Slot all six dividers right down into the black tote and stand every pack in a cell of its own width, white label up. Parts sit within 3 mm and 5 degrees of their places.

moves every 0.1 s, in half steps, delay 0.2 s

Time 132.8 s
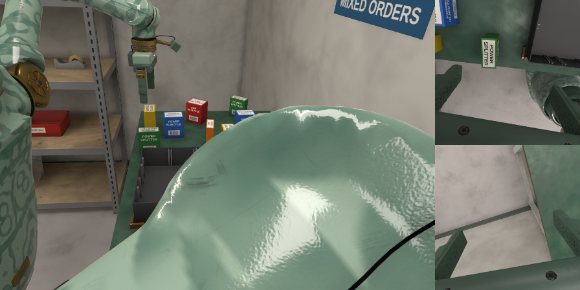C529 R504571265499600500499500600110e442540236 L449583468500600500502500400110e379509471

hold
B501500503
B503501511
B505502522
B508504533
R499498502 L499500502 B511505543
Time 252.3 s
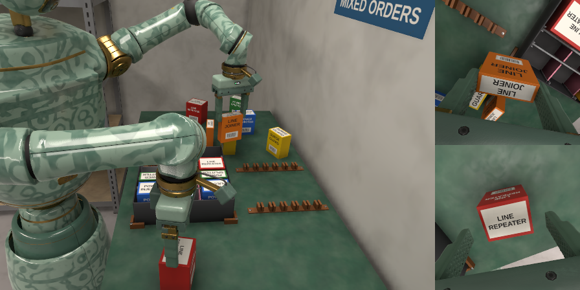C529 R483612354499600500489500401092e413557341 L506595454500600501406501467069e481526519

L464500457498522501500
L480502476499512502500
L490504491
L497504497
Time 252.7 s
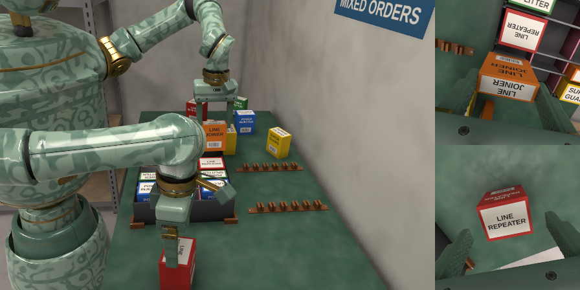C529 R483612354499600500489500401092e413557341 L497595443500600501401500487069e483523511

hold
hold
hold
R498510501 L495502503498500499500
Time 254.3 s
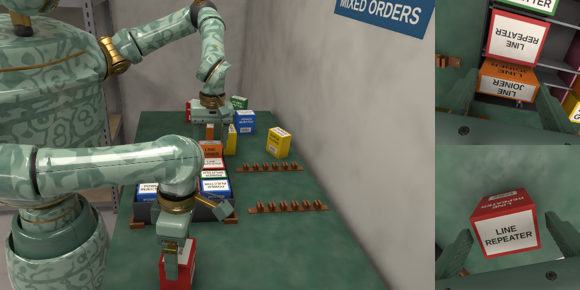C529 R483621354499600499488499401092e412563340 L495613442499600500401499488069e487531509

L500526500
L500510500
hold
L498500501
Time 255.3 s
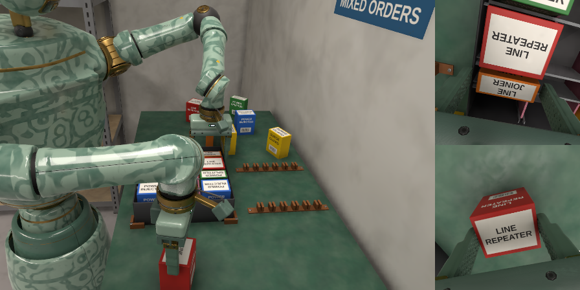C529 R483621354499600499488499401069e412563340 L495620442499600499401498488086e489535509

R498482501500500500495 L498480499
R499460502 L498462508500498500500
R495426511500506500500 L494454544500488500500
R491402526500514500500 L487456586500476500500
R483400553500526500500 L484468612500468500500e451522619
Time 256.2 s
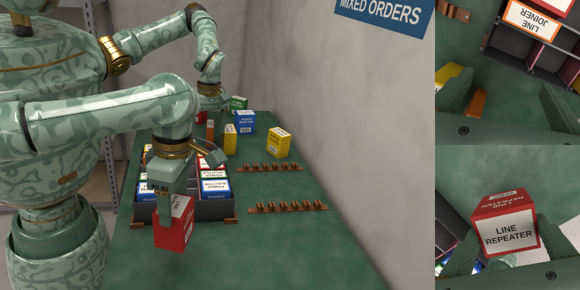C529 R479596367500600499465499406069e412549342 L492609467499600498407499464083e474543541

R466494601502554501500 L482504605502470501500e426680550
R467498599502554501500 L485504606502470501500e415626539
R462500608502558501500 L482502617502466501500e400566541
R460498616500560500500 L480500627504462501500e390520546
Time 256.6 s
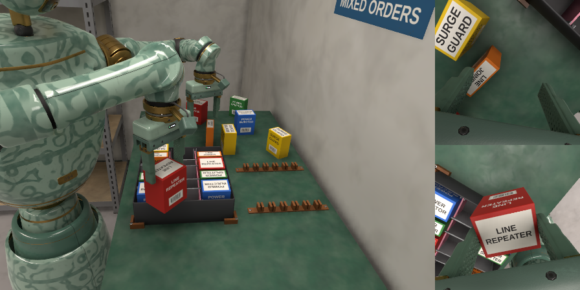C529 R472593388500600499431499427069e416551346 L489608490499600498417498444083e457578555

R460500616500560500500e534530559 L480500632504462501500e386496543
R465502604502556501500e529526560 L481500630504464501497e392482539
R471506590502550501500e523512552 L480500625504464499497e399486522
R477508568500538500500e516506542 L482502617504466499500
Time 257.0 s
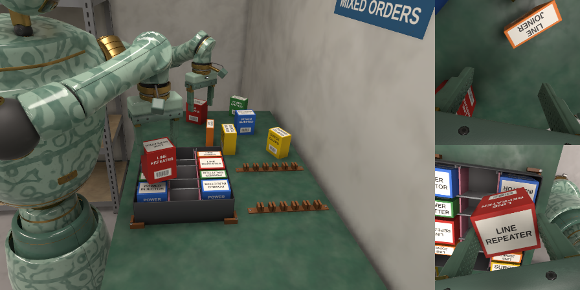C529 R464593413500600499407499464069e423556358 L485609516499600498435498424082e433580563

R483510545500524500500e509506527 L484506603504470501500
R492510523502512501500e505506512 L486508579504476501500e454496502
R498508506 L491510549502484501500e468496502
R498506499 L495508528
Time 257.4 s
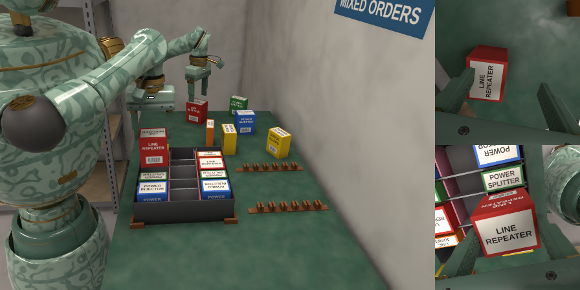C529 R460595426499600500401499487069e425557365 L482610539500600499454499411080e418581565

hold
hold
hold
R500506500 L501510498
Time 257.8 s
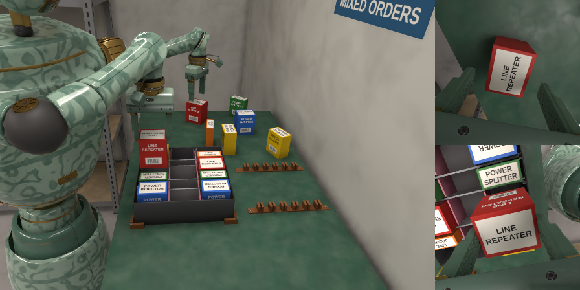C529 R460597426499600500401499488069e425558365 L481611544500600499459499409080e416581565

R500514500500502500500 L501524498
R500520500 L501536496
R500524500 L501540496
R498526499 L501532498
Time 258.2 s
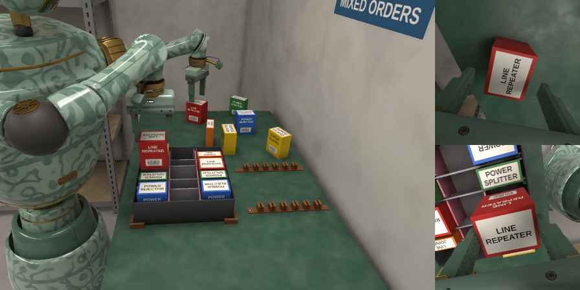C529 R460599426499600500401499489069e425560365 L482615544500600499459499409080e416585564

R498524499 L500520500
R498524499 L498510499
R500526500
R500534500
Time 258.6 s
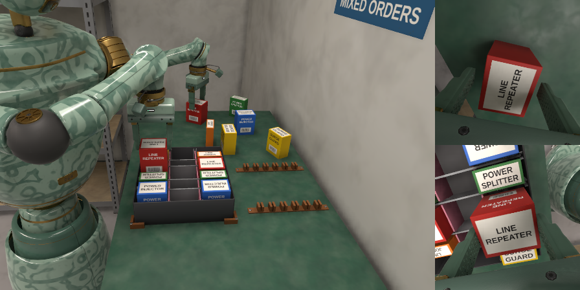C529 R460604426499600500401499489069e425564364 L482621543500600499459499409080e416589562

R500542500
R498546499
R498544499
R498534499e498514499
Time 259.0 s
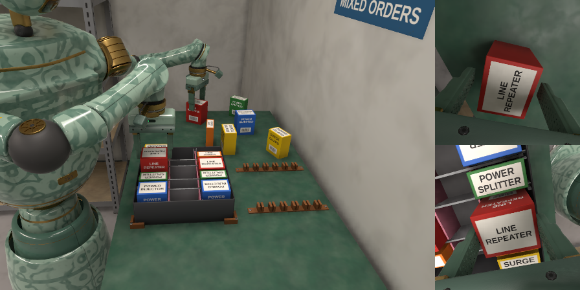C529 R460613426499600500401499489069e424570364 L482621543500600499459499409080e415589562

R500520500e499500498
hold
R500502500
hold
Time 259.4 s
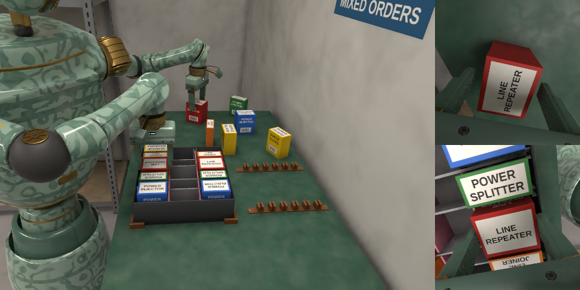C529 R460619426499600500401499489069e424571364 L482621543500600499459499409080e415589562

hold
R498500499500500500517 L500498500502500501474
hold
hold
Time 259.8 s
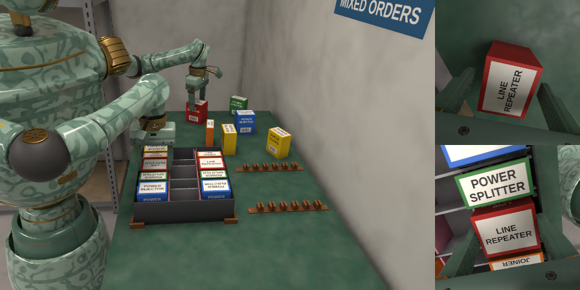C529 R460619426499600500401499489080e424571364 L482621543500600500459500409076e416589562

hold
R500496500 L498496499
R500480500 L498478499500500500495e503488505
R495462495 L499452498e507468512
R479448471 L498420485500498500500
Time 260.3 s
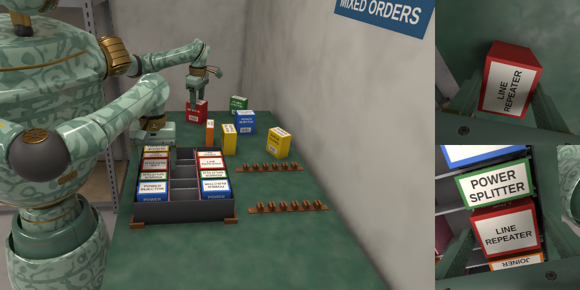C529 R460618426499600500401499489086e424570364 L482619543500600500459500409057e416587563

R460444441 L497394464500494500500
R444458416 L498400431500490500500
R436478401 L498422400500486500500e559432506
R433494397 L497456381498484499500e578470495
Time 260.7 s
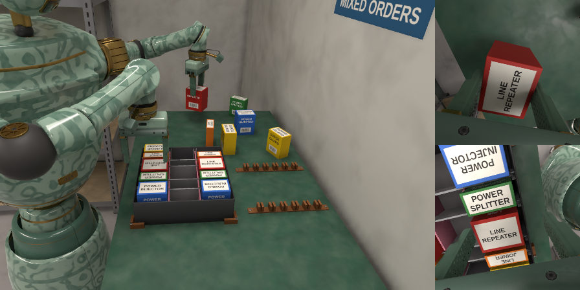C529 R452608415499600500401499489086e420565352 L481600535500600500463500407057e421569567

R433502398 L496478370498482499500e593482486
R439506413498500499500 L493492365498482501500e608486476
R451508429 L494500364498482501500e625494460
R468508452 L498500365498482499500e631490447
